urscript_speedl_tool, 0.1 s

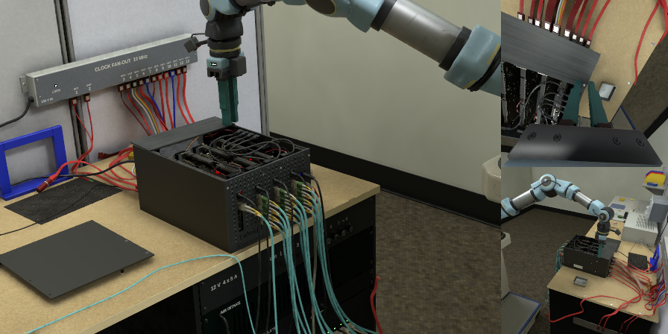R -76 561 1670, 0 100 0, 58 -1 82, 14. Camera 720, -2 37 93, 100 6 0

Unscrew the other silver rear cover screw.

speedl(in_tool([-0.004, -0.001, 0.004, 0.01, 0.00, 0.03]), a=5)
rq_move(255)
